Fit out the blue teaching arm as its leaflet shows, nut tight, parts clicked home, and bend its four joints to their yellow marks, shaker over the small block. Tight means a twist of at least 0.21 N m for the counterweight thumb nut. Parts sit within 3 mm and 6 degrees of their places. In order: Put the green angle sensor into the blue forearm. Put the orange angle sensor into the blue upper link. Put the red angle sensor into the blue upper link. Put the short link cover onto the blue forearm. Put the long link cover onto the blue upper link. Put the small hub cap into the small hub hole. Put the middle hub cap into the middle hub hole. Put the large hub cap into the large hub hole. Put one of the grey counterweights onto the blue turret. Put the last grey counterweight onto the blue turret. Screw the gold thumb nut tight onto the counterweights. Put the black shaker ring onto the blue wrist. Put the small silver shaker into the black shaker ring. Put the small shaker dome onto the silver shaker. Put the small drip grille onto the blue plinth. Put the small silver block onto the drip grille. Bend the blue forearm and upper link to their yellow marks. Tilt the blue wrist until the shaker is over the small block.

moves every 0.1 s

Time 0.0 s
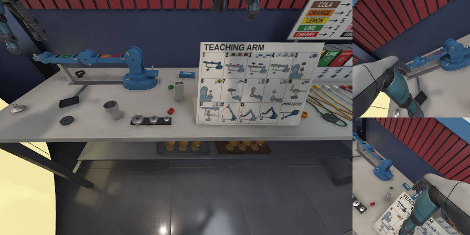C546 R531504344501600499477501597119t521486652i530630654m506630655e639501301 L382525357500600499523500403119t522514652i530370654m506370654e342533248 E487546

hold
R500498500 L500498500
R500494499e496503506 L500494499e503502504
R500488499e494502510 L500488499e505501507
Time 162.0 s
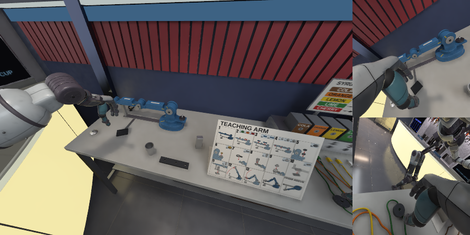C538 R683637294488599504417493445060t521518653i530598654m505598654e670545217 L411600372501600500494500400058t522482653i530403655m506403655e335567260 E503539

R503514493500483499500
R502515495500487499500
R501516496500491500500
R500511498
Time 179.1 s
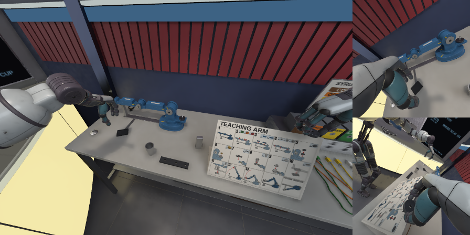C538 R627579332500600498401500513039t521522653i530582655m505582654e670540224 L411600372501600500495500400058t522482653i530403655m506403655e335567260 E503539

R454497534501515500500e498495523
R454498535501514501500e496495527
R454499535501514501500e496494526
R455501535501514500500
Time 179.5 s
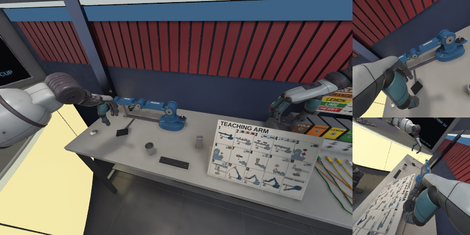C538 R608578345500600498406500534039t521522653i530582655m505582654e668537235 L411600372501600500494500400058t522482653i530403655m506403655e335567260 E503539

R454501535501514500500
R454500535502514500500
R454501535502514500500
R454501535502514500500e488490535
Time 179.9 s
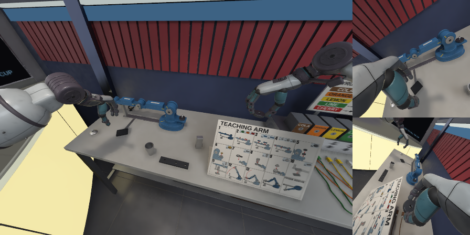C538 R589578359500600498414501552039t521522653i530582655m505582654e664534249 L411600372500600500494500400058t522482653i530403655m506403655e335567260 E503539

R454501535501515500500e486490537
R454500535501515500500e485489536
R454501535502514500500e482489538
R454500535502514500500e479489540
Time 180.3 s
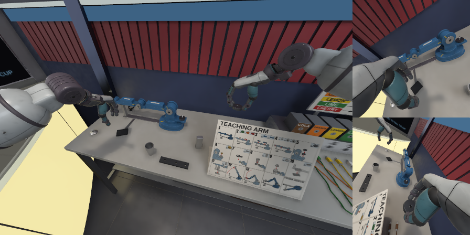C538 R570578374499600498427501568039t521522653i530582655m505582654e658530265 L411600372500600500495500400058t522482653i530403655m506403655e335567260 E503539

R454504535502514500500e477489540
R455507535501515500500e474490541
R455508535502515500500e471489541
R456514534501515499500e469492541
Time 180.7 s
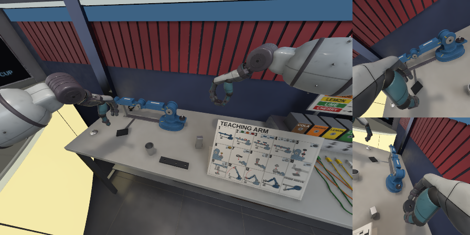C538 R551581388499600498443501582039t521522653i530582655m505582654e647525282 L411600372500600500495500400058t522482653i530403655m506403655e335567260 E503539

R457520533501515499500e467496541
R458523532502515499500e465497539
R460528531502515499500e463500538
R461531530502515499500t500514498m501495498e462505537
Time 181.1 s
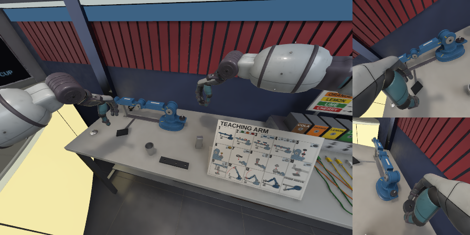C538 R534590401499600498462501592039t521522653i530582655m505582654e632524299 L411600372500600500495500400058t522482653i530403655m506403655e335567260 E503539

R464537528501515499500e462511535
R466539527501515499500e461514533
R467539526502514499500e460515531
R468541524502514499500e459518529
